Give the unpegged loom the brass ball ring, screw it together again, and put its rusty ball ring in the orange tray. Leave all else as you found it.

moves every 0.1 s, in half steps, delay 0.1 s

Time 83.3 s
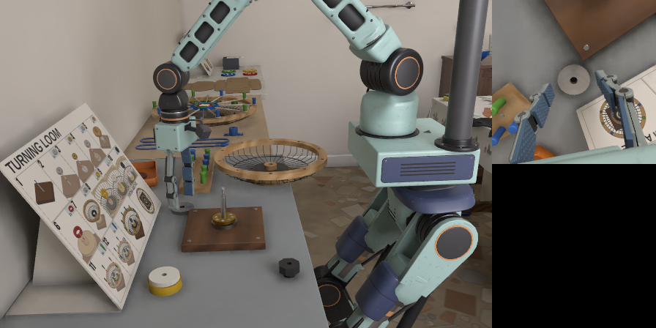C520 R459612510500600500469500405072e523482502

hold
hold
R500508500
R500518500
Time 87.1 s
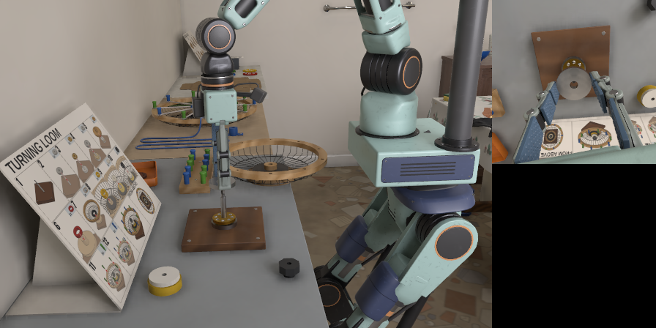C520 R485589481500600500519500402054e551464503

R500544500
R500550500e477520475
R500554500e475522475
R500548500
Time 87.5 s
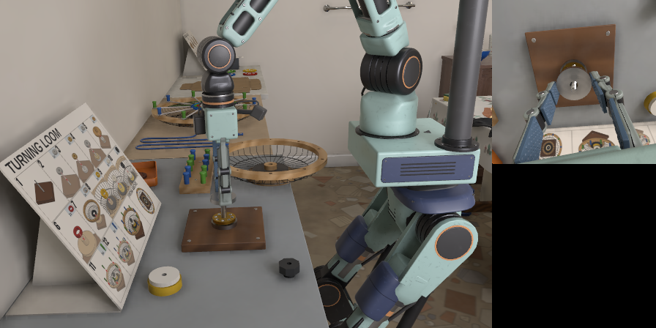C520 R485599481500600500519500402054e546468499

R500536502500498500500
R502520500
hold
hold
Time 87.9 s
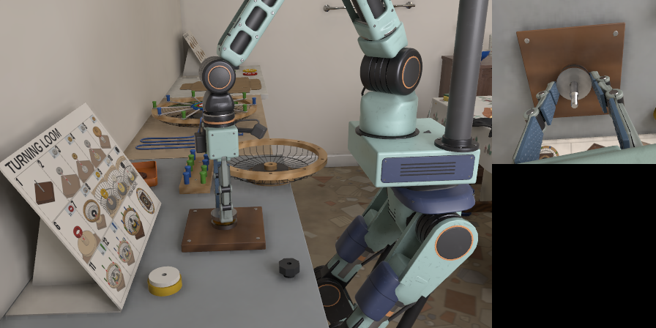C520 R485607481500600500520500402054e542471496

R500502500500500500514
hold
hold
hold
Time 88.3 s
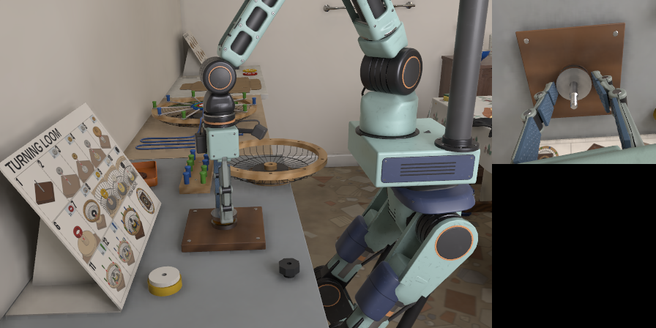C520 R485607481500600500520500402066e542471496

R500488500
R500470500
R500450502
R502432504
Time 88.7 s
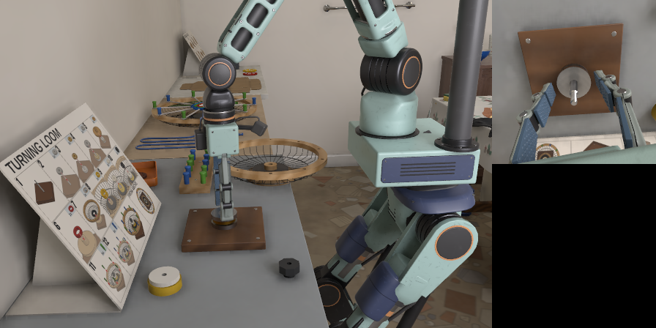C520 R485604481500600500520500402068e544470497

R504428510
R507438520
R513460536
R519482551
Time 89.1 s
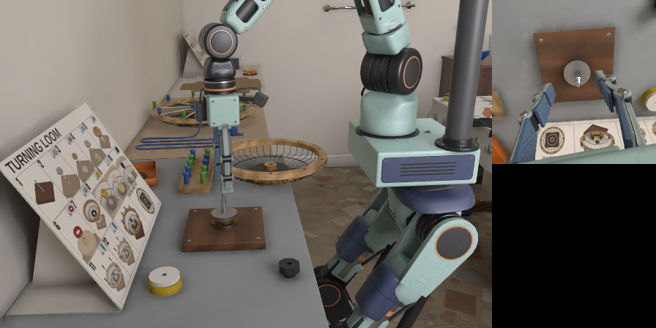C520 R486591483500600500520500402068e552464503

R526496571
R532506587
R535510597
R537514601
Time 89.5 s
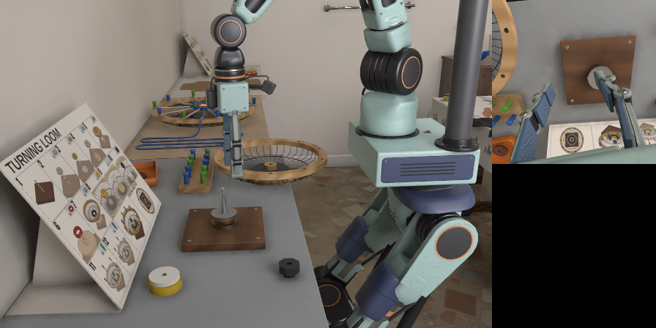C520 R491588496500600500520500402068e557460511

R537514601
R537514599
R539516603
R537516603
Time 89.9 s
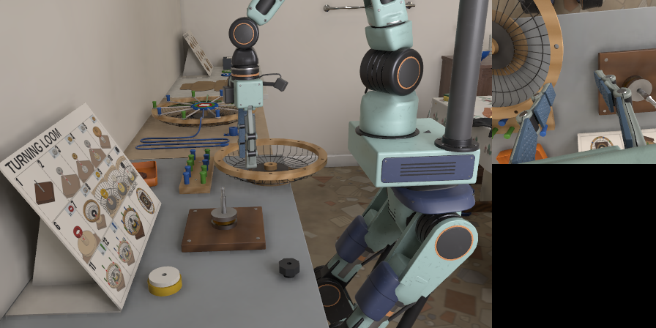C520 R499591518500600499520499402068e561458520

R537516601
R537514601
R535514595
R530514585
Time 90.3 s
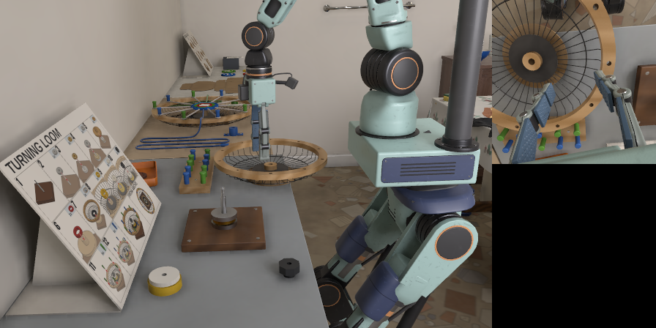C520 R508594543500600499520499402068e562457526

R526520571
R517530550
R511536530
R504536514
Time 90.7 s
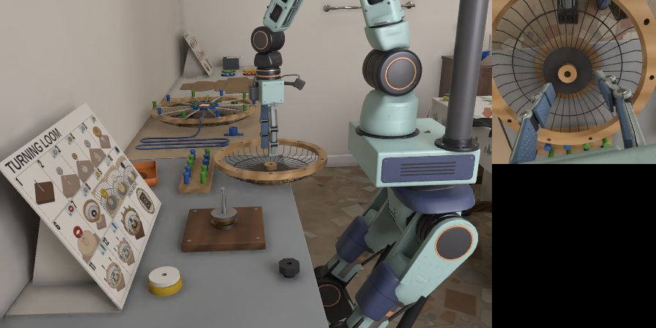C520 R514599559500600499520499402068e557458530

R502528504e466512495
R500514502502502500500e482506493
hold
hold
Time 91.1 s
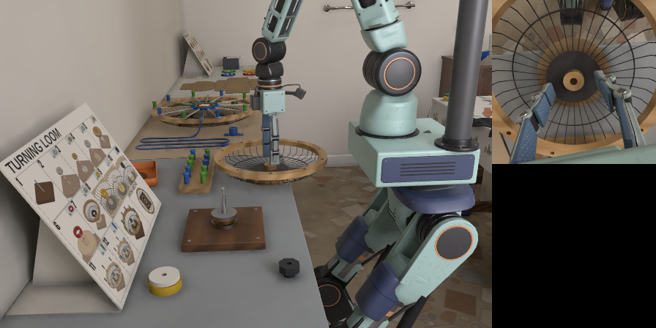C520 R514605560500600500520500402068e551461530

hold
R500510498500498500486
R500520500
R500524500
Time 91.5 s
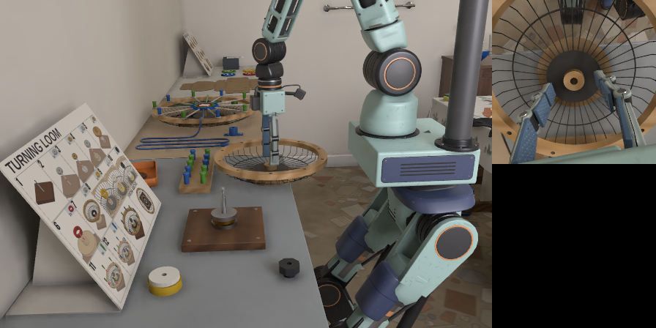C520 R514606560500600500520500402067e550461530

R500520500
R500512500
hold
hold
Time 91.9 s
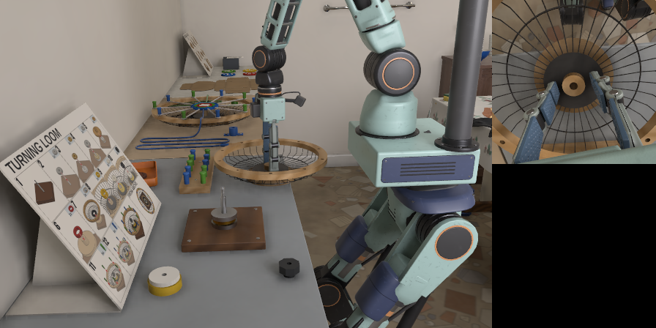C520 R514610560500600500520500402054e546463531

hold
R500500500500500500470
hold
hold
hold
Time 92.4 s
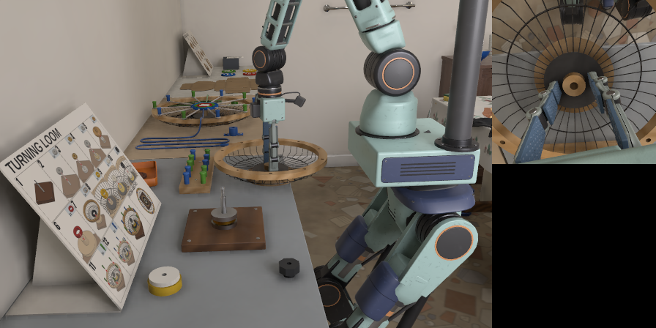C520 R514610561500600500520500402043e546463531

hold
hold
R498490498
R498474496
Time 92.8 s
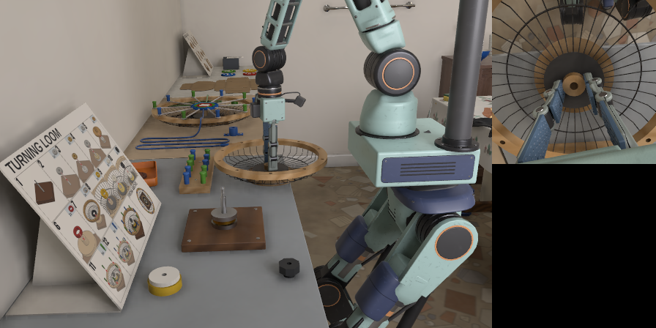C520 R514610561500600500520500402034e546463531

R496458486
R489450470
R481452451
R474460431
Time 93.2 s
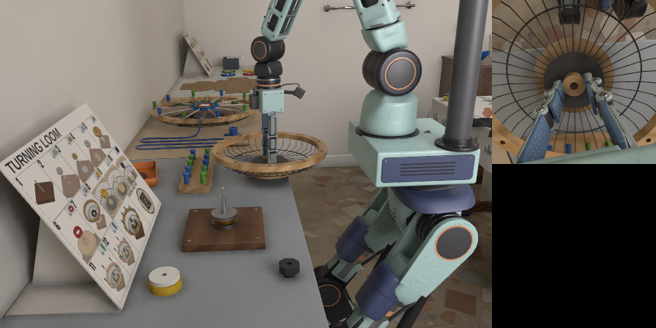C520 R513602557500600500520500402034e553460528

R472466417
R468466413
R465464409
R467464407
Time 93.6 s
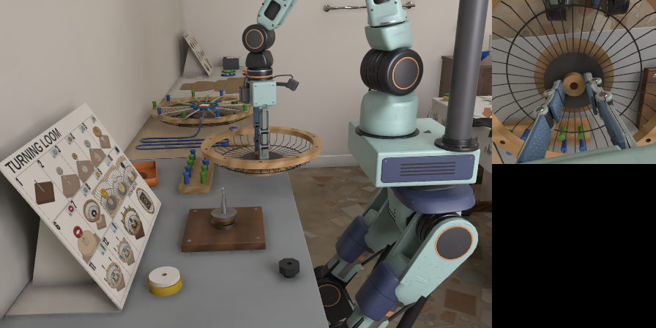C520 R507594540500600501520501402034e562457524

R467466409
R467466409
R465466407
R465466407
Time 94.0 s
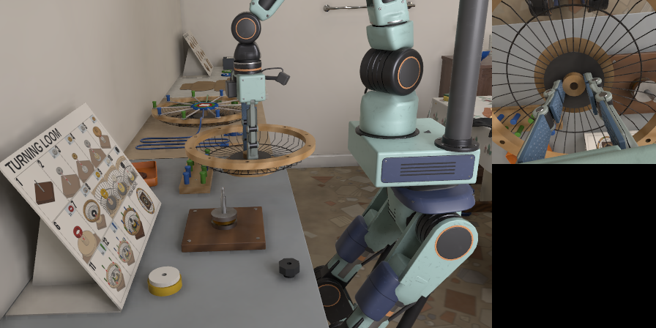C520 R501588523500600501520501402034e564457520

R467470409
R465474405
R467482409
R470488419e479514459
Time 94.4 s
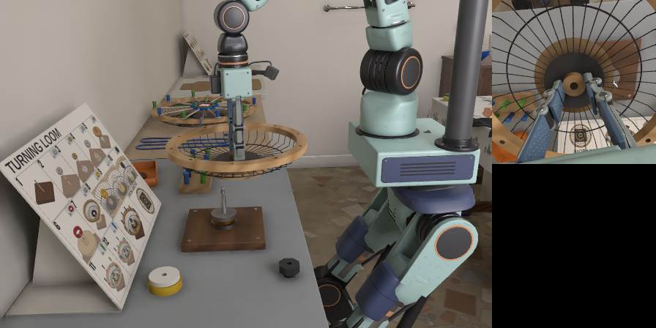C520 R492581499500600501520501402034e561458514

R474492433
R481496447
R485504466
R494514482
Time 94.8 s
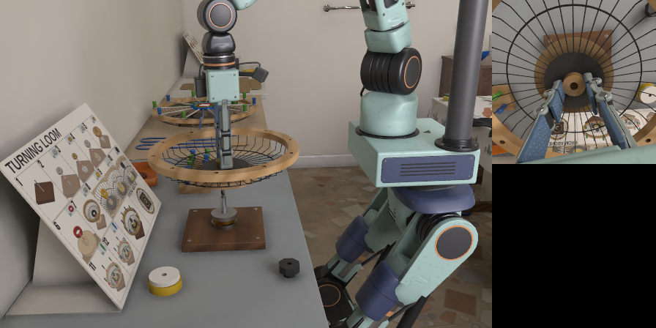C520 R486579484500600501520500402034e557461506

R498514492
R500506500
hold
hold
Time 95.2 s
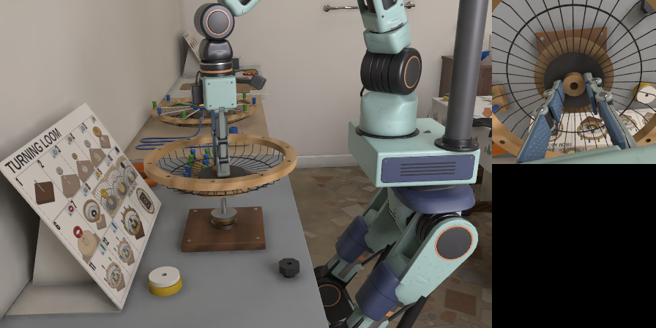C520 R485582481500600500520500402034e554463504

hold
R500508500
R500518500
R500528500
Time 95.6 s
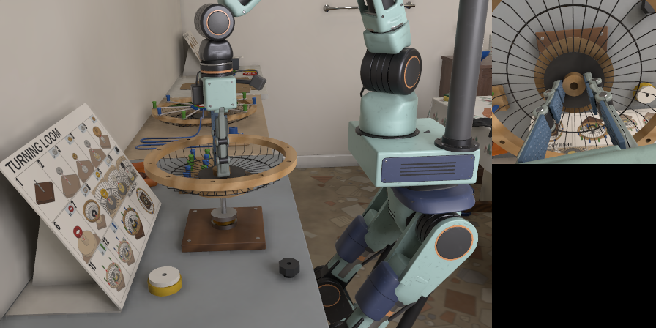C520 R485583481500600500520500402034e554463504

R500534500
R500544500
R500546500
R500540500
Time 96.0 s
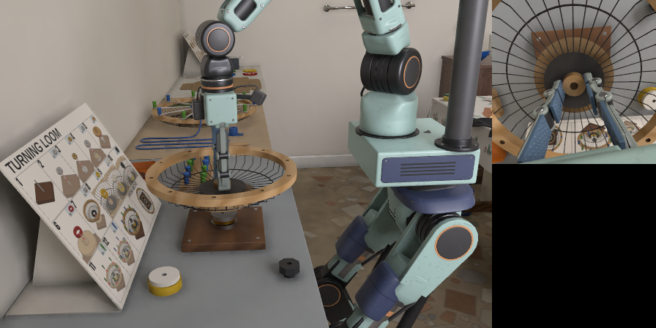C520 R485591481500600500520500402034e550465501

R500528500
R500514500
hold
hold
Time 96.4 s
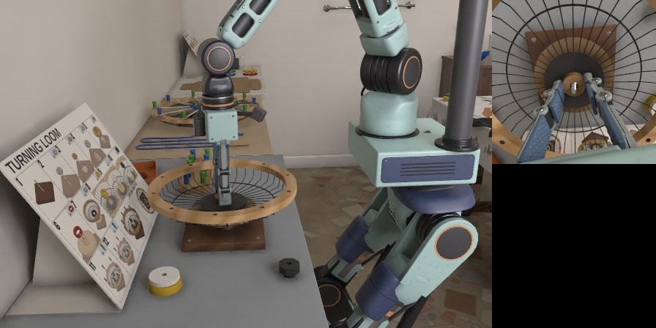C520 R485599481500600500520500402034e547468499

R500500500500500500540
R500500500500500500540
R502500500500500500539
hold
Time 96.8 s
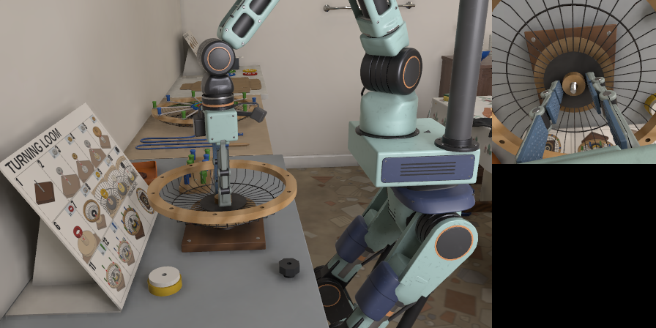C520 R485598481500600500520500402048e547468498

hold
hold
R500498502
R500482502
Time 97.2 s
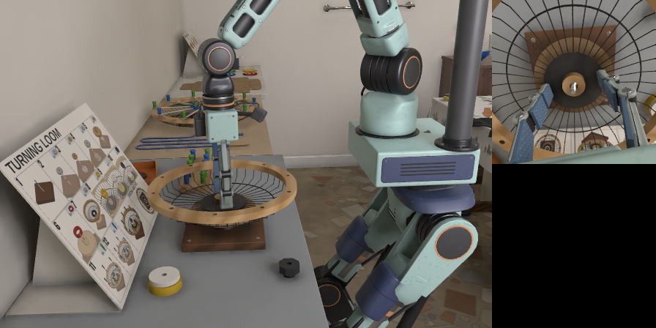C520 R485598481500600500520500402076e547468499

R500464500
R496450492
R492448484500498500500
R485458468500496500500
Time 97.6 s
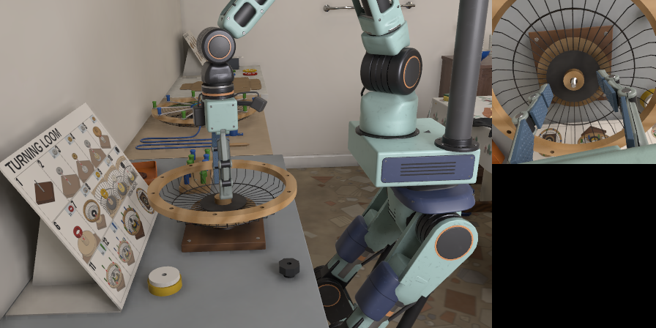C520 R485592481500600500520500402076e550465501

R477476453500494500500
R466492431500490500500
R458498417500486500500
R455500409500486500500
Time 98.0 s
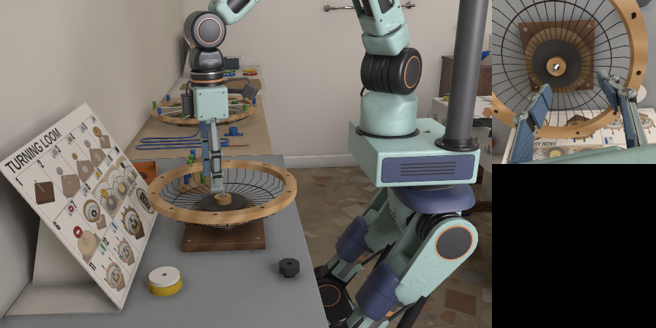C520 R480585470500600500525500403076e549467498

R453500405500486500500e464546445
R453502405500486500500
R455504409498486502500
R460512419498488502500
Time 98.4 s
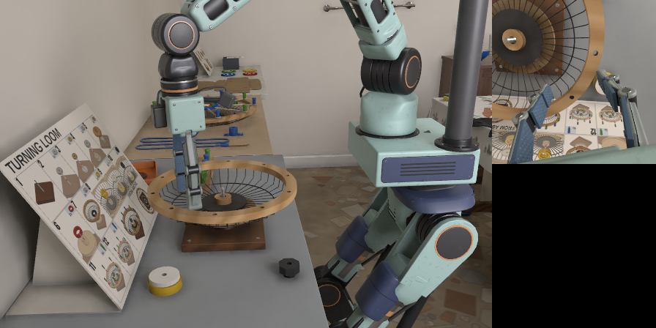C520 R470585450501600501535500407076e540477486

R466526433498490502500
R475548449498492500500
R483562466498494500500
R487568478
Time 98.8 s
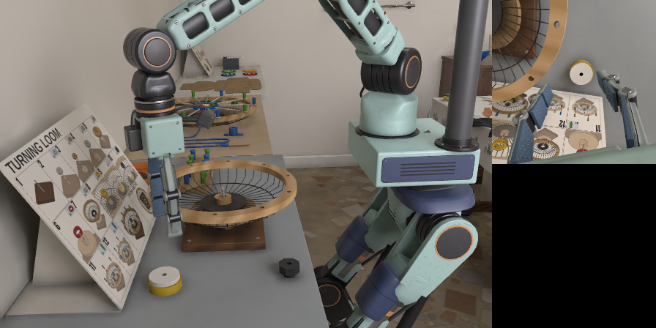C520 R463591435501600500543500410076e532490478

R492570484498498502500
R496556490
R498540496
R498520500500500502500
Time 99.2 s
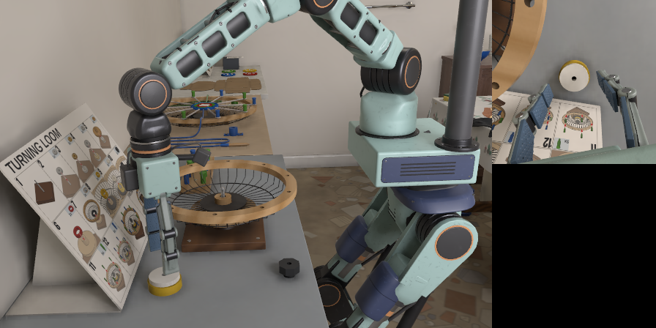C520 R461606431501600500545500411076e528498474

hold
hold
hold
R500516500
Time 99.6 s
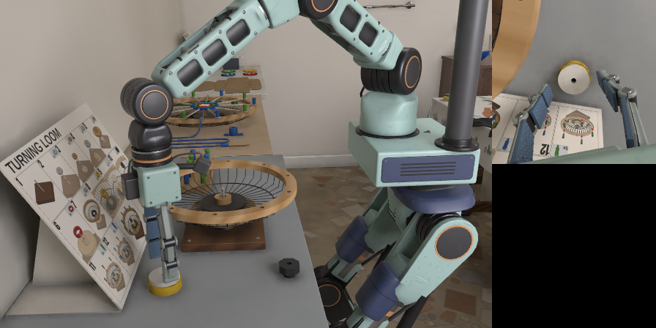C520 R461608431500600500545500411076e527499473

R500532500
R502538500
R500530500
R500516500
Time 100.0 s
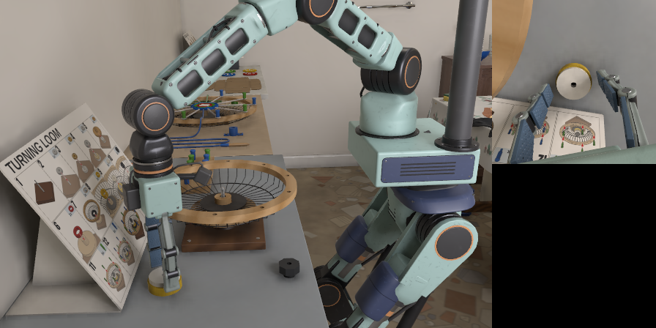C520 R461614431500600500545500411076e526502472

hold
hold
hold
R500500500500500500472
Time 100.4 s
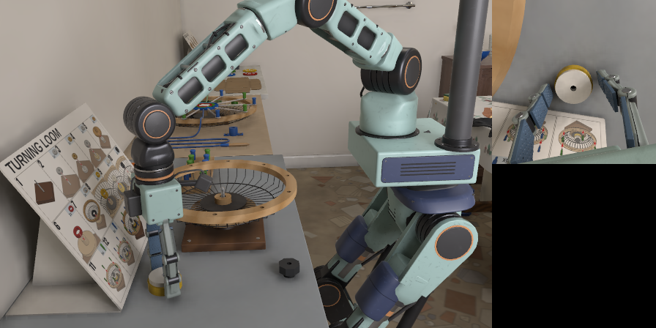C520 R461616431500600500545500411076e526503472

hold
hold
hold
hold
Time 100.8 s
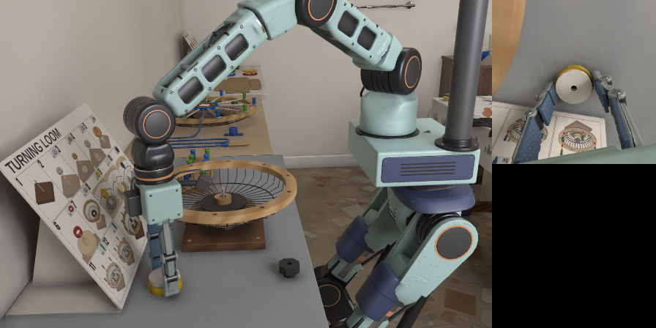C520 R461616431500600500545500411058e526503472

hold
R500498500
R500482502
R500462502
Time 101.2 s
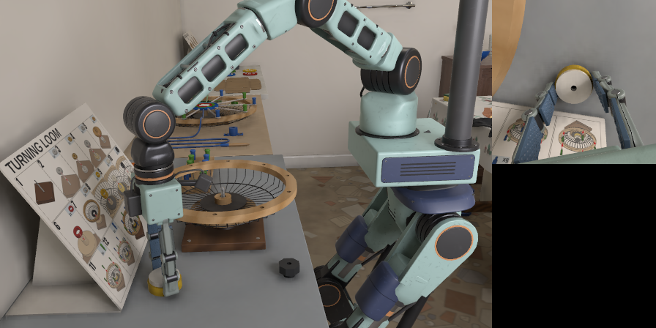C520 R461615431500600500545500411058e526503472

R502436506
R506418512500502500500
R511408520500504500500
R513410526500504498500e531450521
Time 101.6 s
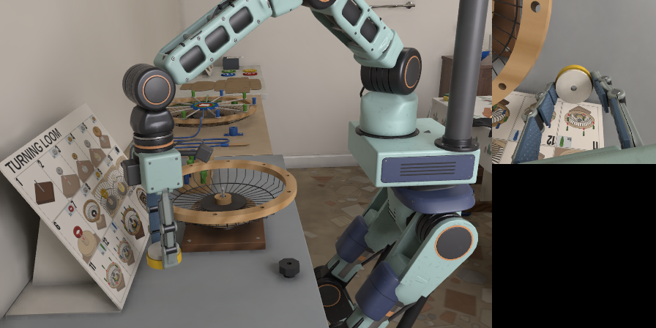C520 R462601433499600500544500410058e529495475

R517426534500504498500e531452523
R523444545502506498500
R530466563502510500500
R538482579500512500500
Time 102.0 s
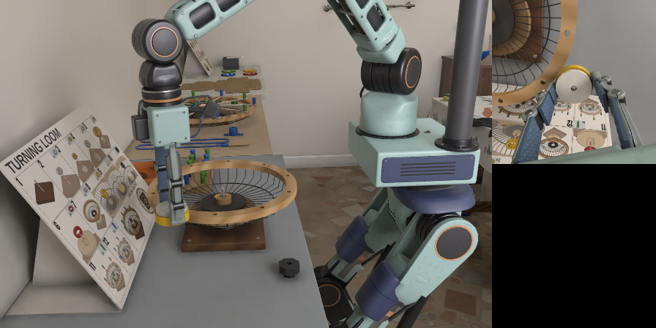C520 R466586442500600500540500408058e536484481

R544494589500514498500
R545498591502514498500
R547502593502514498500
R547500591502514498500
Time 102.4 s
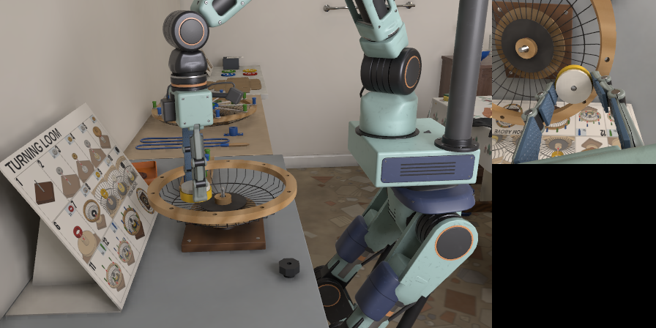C520 R475584461500600500530500405058e544472491

R540500581502512498500
R534506571502510500500
R523518551500508500500
R515528532
